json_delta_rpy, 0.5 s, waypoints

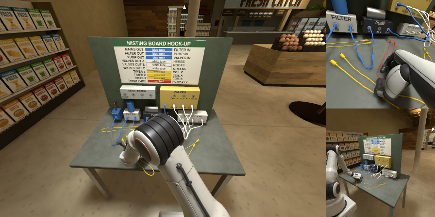R 554 362 778, 24 30 -93, 79 -61 1, 11, tips 24 44 155, 25 89 157, 9 62 105, -14 57 94, -30 56 85. Base. Camera 28 162 1584, 81 3 -59, 4 -100 0

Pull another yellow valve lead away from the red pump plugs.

{"arm": {"position": {"x": 0.0, "y": 0.1, "z": 0.0}, "grip": 0.00, "thumb": {"thumb_x": 0.1, "thumb_y": 6.6, "thumb_z": 0.0}, "index": {"index_x": 1.0, "index_y": -9.5, "index_z": 0.2}, "middle": {"middle_x": 0.1, "middle_y": 0.2, "middle_z": -0.5}, "ring": {"ring_x": -0.1, "ring_y": 0.0, "ring_z": 0.2}, "little": {"little_x": -0.5, "little_y": 0.0, "little_z": 0.0}}, "base": {"forward": 0.0, "left": -0.1, "turn_left": 0.0}}
